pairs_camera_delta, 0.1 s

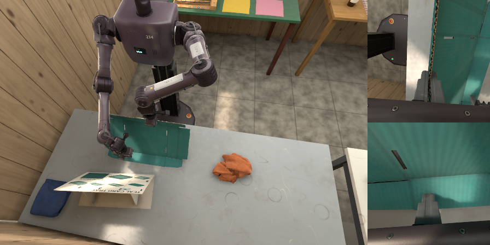R -357 216 1274, 3 47 88, 99 12 -10, 0. L -162 -4 1149, 6 32 95, -15 94 -31, 2. Base. Camera 1231, -3 -47 -88

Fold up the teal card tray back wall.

R: position x=+0 y=+1 z=+6 rotation rx=+0.0 ry=-0.1 rz=+0.0 grip=+1 | L: position x=-2 y=+9 z=-13 rotation rx=+2.9 ry=+0.1 rz=-0.1 grip=+1 | base forward=+0 left=+0 turn_left=+0.0
